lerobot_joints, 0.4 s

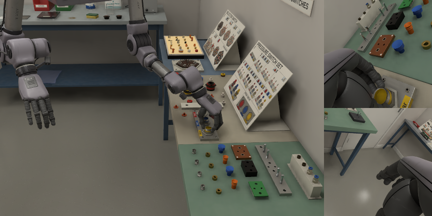R joints -22 12 135 6 -76 9, 350 -300 213, 0 0 -100, 100 0 0, 96, tips 15 -12 123, 26 105 124, 5 106 125, -16 106 122, -40 102 103. L joints 5 -1 75 -22 -48 35, 503 302 39, 0 0 -100, -91 -43 0, 26, tips 15 -24 125, 22 -65 125, 5 -64 125, -12 -43 56, -28 -40 51. Torso joints 694. Base. Camera 1361 -521 781, -72 49 -49, 56 83 1
{"right_j1.pos": -21.6, "right_j2.pos": 11.9, "right_j3.pos": 135.0, "right_j4.pos": 6.4, "right_j5.pos": -76.0, "right_j6.pos": 8.5, "right_grip.pos": 100, "right_thumb_x.pos": 15.0, "right_thumb_y.pos": -12.1, "right_thumb_z.pos": 123.0, "right_index_x.pos": 25.9, "right_index_y.pos": 105.5, "right_index_z.pos": 124.4, "right_middle_x.pos": 5.0, "right_middle_y.pos": 106.4, "right_middle_z.pos": 125.3, "right_ring_x.pos": -16.1, "right_ring_y.pos": 106.3, "right_ring_z.pos": 121.7, "right_little_x.pos": -39.7, "right_little_y.pos": 102.1, "right_little_z.pos": 103.2, "left_j1.pos": 4.7, "left_j2.pos": -1.2, "left_j3.pos": 75.5, "left_j4.pos": -21.5, "left_j5.pos": -47.6, "left_j6.pos": 34.9, "left_grip.pos": 27, "left_thumb_x.pos": 14.9, "left_thumb_y.pos": -23.6, "left_thumb_z.pos": 124.7, "left_index_x.pos": 22.0, "left_index_y.pos": -64.8, "left_index_z.pos": 125.3, "left_middle_x.pos": 5.0, "left_middle_y.pos": -63.6, "left_middle_z.pos": 124.7, "left_ring_x.pos": -11.8, "left_ring_y.pos": -43.2, "left_ring_z.pos": 56.1, "left_little_x.pos": -27.7, "left_little_y.pos": -40.0, "left_little_z.pos": 50.9, "t1.pos": 693.7, "forward.pos": 0.0, "left.pos": 0.0, "turn_left.pos": 0.0}

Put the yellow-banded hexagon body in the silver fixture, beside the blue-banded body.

{"right_j1.pos": -21.5, "right_j2.pos": 11.8, "right_j3.pos": 135.0, "right_j4.pos": 6.4, "right_j5.pos": -76.0, "right_j6.pos": 8.5, "right_grip.pos": 100, "right_thumb_x.pos": 15.0, "right_thumb_y.pos": -12.0, "right_thumb_z.pos": 123.1, "right_index_x.pos": 25.9, "right_index_y.pos": 105.4, "right_index_z.pos": 124.4, "right_middle_x.pos": 5.0, "right_middle_y.pos": 106.3, "right_middle_z.pos": 125.3, "right_ring_x.pos": -16.1, "right_ring_y.pos": 106.2, "right_ring_z.pos": 121.8, "right_little_x.pos": -39.7, "right_little_y.pos": 102.0, "right_little_z.pos": 103.2, "left_j1.pos": 4.3, "left_j2.pos": -1.2, "left_j3.pos": 77.7, "left_j4.pos": -20.5, "left_j5.pos": -49.2, "left_j6.pos": 33.4, "left_grip.pos": 38, "left_thumb_x.pos": 15.1, "left_thumb_y.pos": -17.3, "left_thumb_z.pos": 124.5, "left_index_x.pos": 23.1, "left_index_y.pos": -73.4, "left_index_z.pos": 125.3, "left_middle_x.pos": 5.0, "left_middle_y.pos": -72.5, "left_middle_z.pos": 125.6, "left_ring_x.pos": -11.8, "left_ring_y.pos": -42.2, "left_ring_z.pos": 59.1, "left_little_x.pos": -27.7, "left_little_y.pos": -39.0, "left_little_z.pos": 52.9, "t1.pos": 693.7, "forward.pos": 0.1, "left.pos": -0.1, "turn_left.pos": 0.0}
